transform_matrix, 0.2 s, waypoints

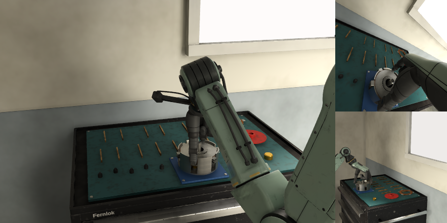R 546 3 69, 1 0 -100, 79 -61 1, 77, tips 20 -10 148, 20 120 150, 8 53 89, -13 49 80. Base. Camera -142 362 476, 87 -34 -37, -37 -93 0
matrix: 0.612 0.791 0.014 0.546 0.791 -0.612 -0.005 0.003 0.005 0.013 -1.000 0.069; gripper: 0.077; thumb: 0.020 -0.010 0.148; index: 0.020 0.120 0.150; middle: 0.008 0.053 0.089; ring: -0.013 0.049 0.080
base: 0.000 0.000 0.000

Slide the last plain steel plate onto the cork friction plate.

matrix: 0.608 0.793 0.014 0.547 0.794 -0.608 -0.005 0.002 0.005 0.014 -1.000 0.083; gripper: 0.076; thumb: 0.019 -0.008 0.149
